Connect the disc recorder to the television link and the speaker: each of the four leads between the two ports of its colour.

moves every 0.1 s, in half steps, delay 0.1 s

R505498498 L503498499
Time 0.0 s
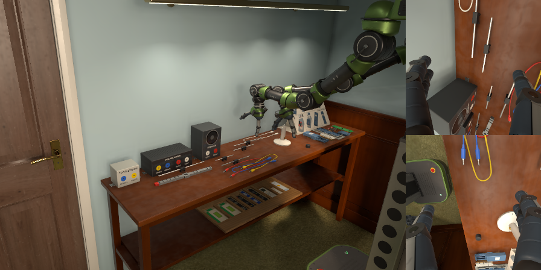C521 R624660686500600500440500580126t500425646i512574647m488574647e691580668 L575658703472588539553548430126t500575645i512426647m488426647e634594624

hold
hold
hold
hold
R504496500
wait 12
R505500498t500501500i500499500m500499500 Lt500499500i500501500m500501500
R512508503503504503500t500509500i500491500m500491500 L507498499500508504500t500491500i500509500m500509500
R518518508503508508500t500512500i500488500m500488500 L511498500500518509500t500488500i500512500m500512500
R532532517506514511500t500511500i500489500m500489500 L516498503500530515500t500489500i500511500m500511500
R543542522508518517500t500510499i500490499m500490499 L523500504498540519500t500489500i500511500m500511500
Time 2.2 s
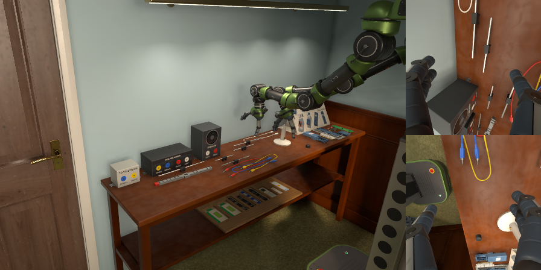C521 R625662687499600501442499581116t500433646i512566647m488566647e693583668 L575658703472587540549549428117t500568646i512434647m488434647e635595624

R561548530512522521500t500511500i500489500m500489500 L530500502497552525500t500489500i500511500m500511500
R576546535513526524500t500511500i500489500m500489500 L537502501495562531500t500489500i500511500m500511500
R590536539514526522500t500512500i500488500m500488500 L547502497494570537500t500489500i500511500m500511500
R600522541516526518500t500511498i500489497m500489497 L553504494492574542500t500489498i500511497m500511497
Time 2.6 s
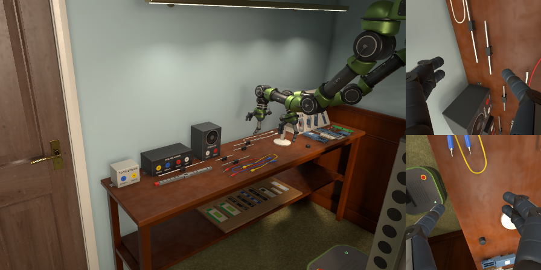C521 R633669692489599507452488587090t500446646i512553647m488553647e708598665 L579658704472584546522553418090t500555646i512447647m488447647e640600620

R604508541516524514500t500511493i500489492m500489492 L562504489488576545500t500489494i500511493m500511493
R604498541517524510500t500512487i500488486m500488486 L567502484487576547500t500488488i500512487m500512487
R604492543519526506500t500512486i500488487m500488487 L573502478486574546500t500488485i500512486m500512486
R604486543520526505500t500511490i500489491m500489491 L577502476485574548500t500489489i500511490m500511490
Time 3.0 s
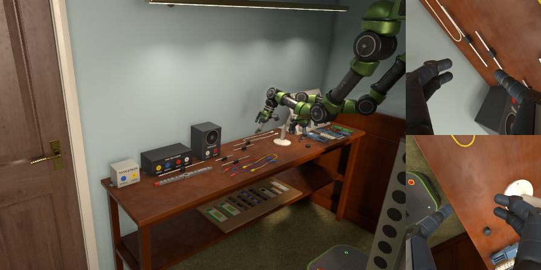C521 R649672699482597518466477591061t500460640i512538640m488538640e727610660 L589659703474580554473547416062t500541640i512462640m488462640e651608612

R605482545519528502500t500511495i500489496m500489496 L581500471482572549500t500489494i500511495m500511495
R606476546520528500500t500510498i500490499m500490499 L585498468480572548500t500490498i500510499m500510499
R610474548520528500500t500506499i500494499m500494499 L586494465479574546500t500491500
R613470551522528501500t500505500i500495500m500495500 L587492463477574545500t500492496i500505498m500505498
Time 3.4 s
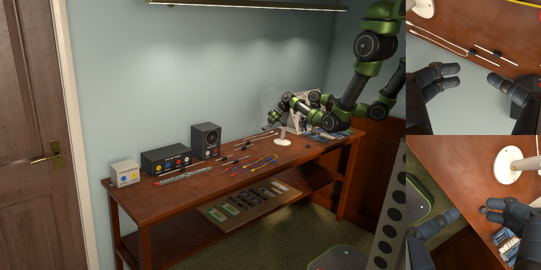C521 R666669707484594531481466592034t500473630i512525631m488525631e741616654 L601659699475579557431527433035t500527630i512475631m488475631e661615599

R615468552520528500500t500505500i500496500m500496500 L589490459476576542500t500497500i500503500m500503500
R616466555519526502500t500507497i500495498m500495498 L590488457476576539500t500494497i500505498m500505498
R619466556515524505500t500503500i500498500m500498500 L589486455475578535500t500485492i500512495m500512495
R621466557514524508500t500508496i500494498m500494498 L588484452475578530500t500498500i500502500m500502500
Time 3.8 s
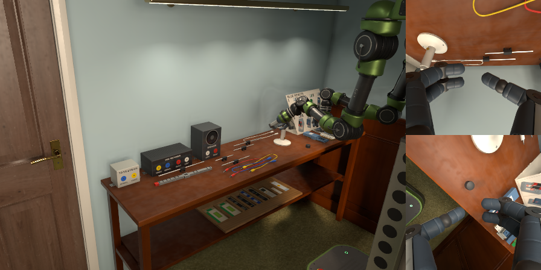C521 R684664716488590543495457590022t500480629i512519630m488519630e752618648 L616658692480581556405500467022t500520628i512480630m488480630e669618584

R623466558511522509500t500499501i500501501m500501501 L588484452474580528500t500491496i500508497m500508497
R621466557510520511500i500501501m500501501 L586482451475580526500t500508506i500495504m500495504
R610468552508518512500i500502501m500502501 L578484454478574523500
R598472545507516514500 L567484460482566520500i500495503m500495503
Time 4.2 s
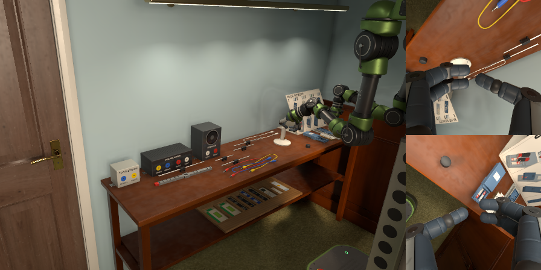C521 R704659725489586550509451587018t500483628i512517630m488517630e759619642 L631656685490586550403482513007t500511625i512487628m488487628e673619571

R576478535506512511500 L552488469486554516500
R558484526505508509500 L539490476491540511500
R535490514 L523494484495524506500
L511496490497512503500
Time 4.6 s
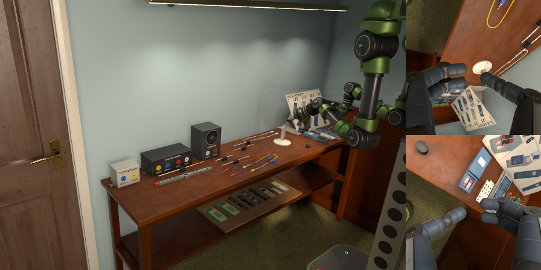C521 R718655732487584553519449584020t500481629i512518631m488518631e761619639 L640654679497590544415475545019t500519630i512482631m488482631e675618562

R506496501
hold
hold
hold
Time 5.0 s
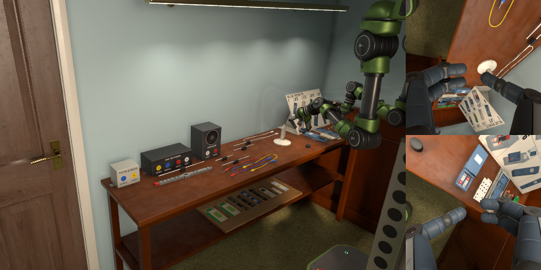C521 R720654733487583554520449584020t500481629i512518631m488518631e761619639 L642653678498590543417474550019t500519630i512482631m488482631e675618561

hold
hold
R502498496 L502498496
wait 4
B505505500
B513515500
B521526500
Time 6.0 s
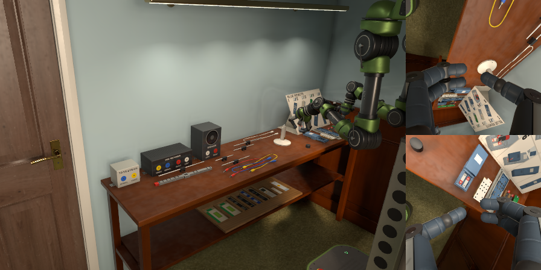C521 R720654733487583554520449584020t500481629i512518631m488518631e760619639 L641653678498590543417474550019t500519630i512482631m488482631e674618561

B528534501
B534541501
B538545501
B540547501
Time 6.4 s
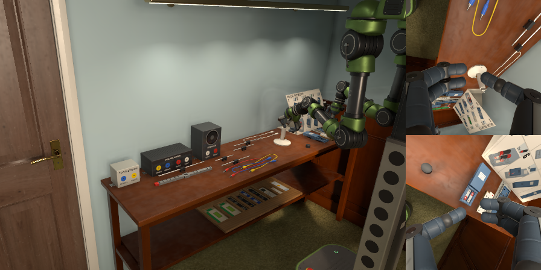C521 R701654734486583554520449584020t500481629i512518631m488518631e742619640 L623653678498590543417474550019t500519630i512482631m488482631e656618561

B539545501
B535542500
B530536500
B523528501
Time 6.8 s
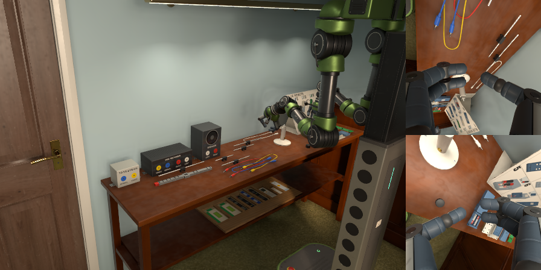C521 R674654736487583554519449584020t500481629i512518631m488518631e715619642 L595654680498590543417475550019t500519630i512482631m488482631e630618563

B515518501
B507508500
L511496500
hold
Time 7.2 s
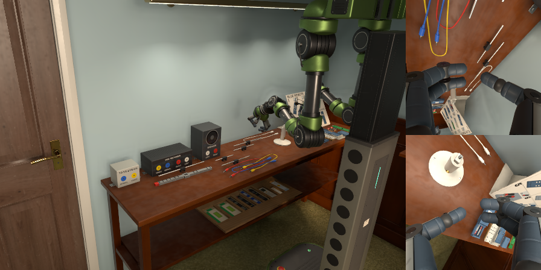C521 R662654736487583554519449584020t500481629i512518631m488518631e704619642 L583653680498590543417475550019t500519630i512482631m488482631e618618563

hold
hold
hold
hold
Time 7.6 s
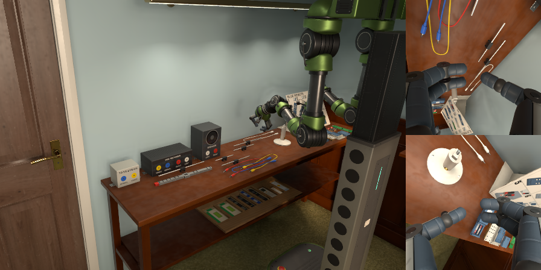C521 R664654736486583554520449584020t500481629i512518631m488518631e704619642 L586653680498590543417474550019t500519630i512482631m488482631e618618564

hold
hold
hold
hold
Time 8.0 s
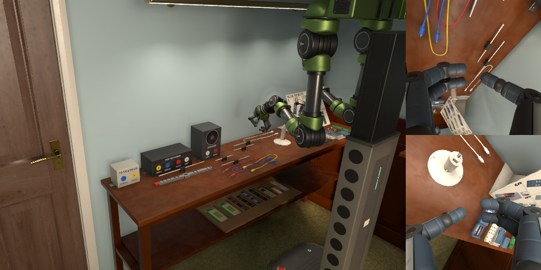C521 R663654736487583554519449584020t500481629i512518631m488518631e704619642 L584653680498590543417475550019t500519630i512482631m488482631e618618564

hold
hold
R506502496500502500500 L510512498493504501500
R513508495497504501500 L524528496486510502500
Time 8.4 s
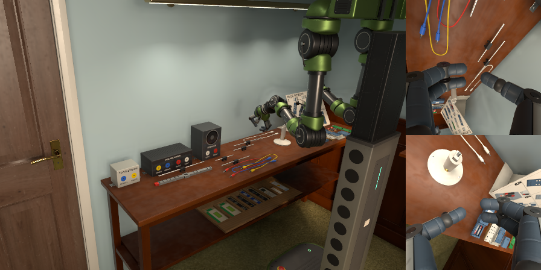C521 R663654736487583554520449584020t500481629i512518631m488518631e704619642 L585653680498590543417474550019t500519630i512482631m488482631e618618564

R523514493495506502500 L543548493474518504500
R528520491494508504500 L556566493466524507500
R535524490492510503500 L567586493457530507500
R539526487492510503500 L572602491455532508500
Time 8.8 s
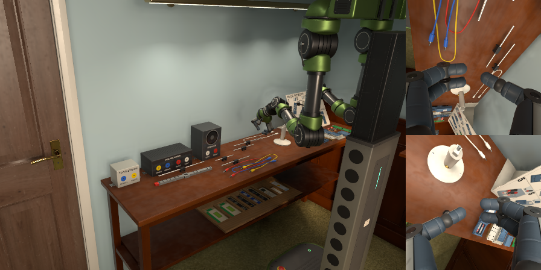C521 R666656735487584552522451584020t500481629i512518631m488518631e704619641 L590660680499595532422479559019t500519630i512482631m488482631e617618566

R538524489490510502500 L565614492457530507500
R534522489492508503500 L554622492467524505500
R526516490495506502500 L536618494479516503500
R519512491495506502500 L520606496488510501500
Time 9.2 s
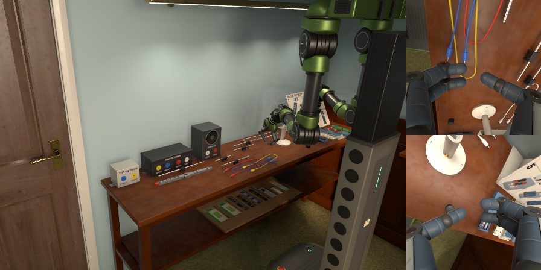C521 R672660734488587549528456585020t500481629i512518631m488518631e705619639 L601678678498600509434492574019t500519630i512482631m488482631e616619574

R511508494 L507586494
R506504496 L502564496
R503502497 L502540496
hold
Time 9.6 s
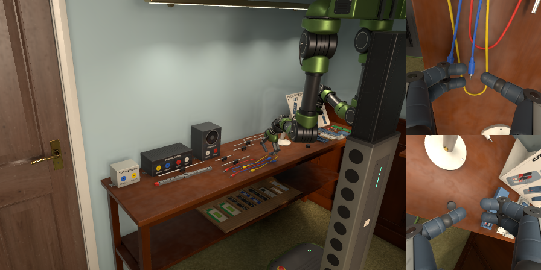C521 R674662733489588547530458586020t500481629i512518631m488518631e705619638 L603694677497600504437496578019t500519630i512482631m488482631e616619578

L501506498
hold
hold
hold
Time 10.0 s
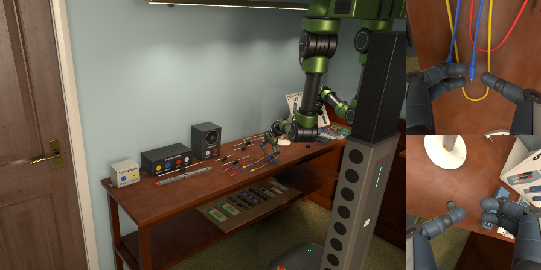C521 R675663733489588547530458586020t500481629i512518631m488518631e705619638 L603696677498600504437495578019t500519630i512482631m488482631e616619578

R501498498 L499502497
L499506497
L500510496500498500500
L500510496
L500510496
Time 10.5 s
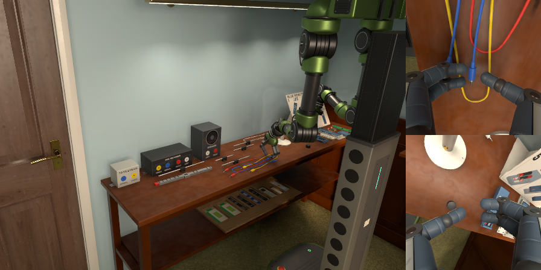C521 R675663733489588547530458586020t500481629i512518631m488518631e705619638 L603698677498600504437496577019t500519630i512482631m488482631e616619578

L499510497
L499510497
L501508498
L501508498
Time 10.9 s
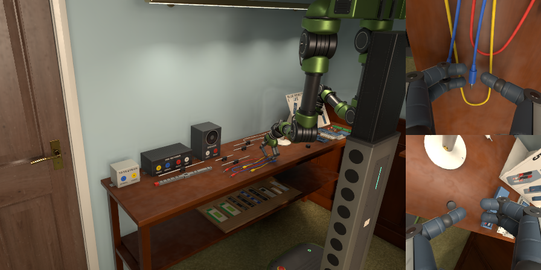C521 R675663733489588547530458586020t500481629i512518631m488518631e705619638 L603700677498600504436496577019t500519630i512482631m488482631e616619579

L500508500
L497508503
L496506505
L493506506
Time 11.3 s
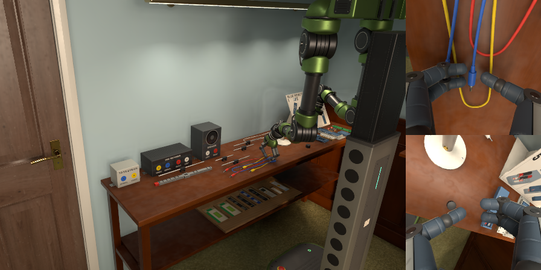C521 R675663733489588547530458585020t500481629i512518631m488518631e705619638 L603701678498600504436496577019t500519630i512482631m488482631e616619579

L502500496
hold
hold
hold
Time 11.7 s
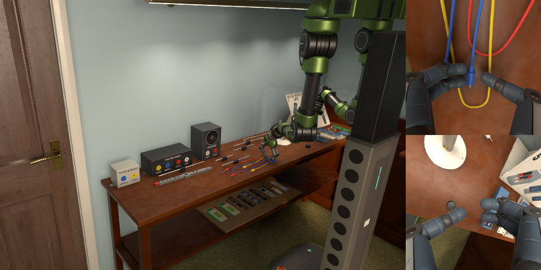C521 R675663733489588547530458586020t500481629i512518631m488518631e705619638 L603701678498600503436496577019t500519630i512483630m488482631e616619580

Li500499501
hold
hold
hold
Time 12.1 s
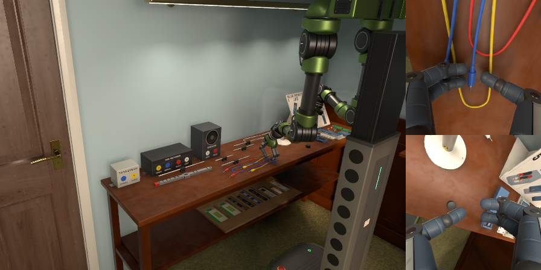C521 R675663733489588547530458586020t500481629i512518631m488518631e705619638 L603701677498600504436496577019t500519630i512482631m488482631e616619580

Li500499500
L498502499
L495506502
L493508506
L493510506
